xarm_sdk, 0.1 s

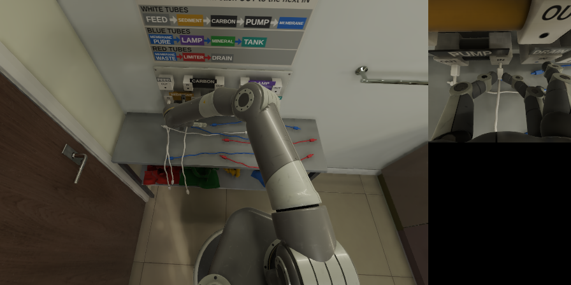R 580 564 882, 57 15 -81, 25 -97 0, 7, tips 0 -16 175, 30 95 176, 0 14 177, -30 95 176. Base. Head 22 60. Camera 2 182 1780, 47 19 -86, 37 -93 0
arm.set_servo_cartesian([580.4, 563.8, 882.2, -179.9, -36.0, 14.3])
arm.set_gripper_position(39)
arm.move_thumb(0.0, -16.1, 175.0)
arm.move_index(30.3, 95.4, 176.3)
arm.move_middle(0.0, 14.1, 177.4)
arm.move_ring(-30.3, 95.4, 175.8)
base.move(0.0, 0.0, 0.0)
head.move(21.9, 59.8)

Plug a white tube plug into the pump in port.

arm.set_servo_cartesian([582.1, 564.8, 884.6, -179.9, -36.1, 14.4])
arm.set_gripper_position(0)
arm.move_thumb(0.0, 5.4, 164.8)
arm.move_middle(0.0, -19.9, 158.8)
arm.move_ring(-30.3, 96.1, 175.1)
base.move(0.2, 0.0, 0.0)
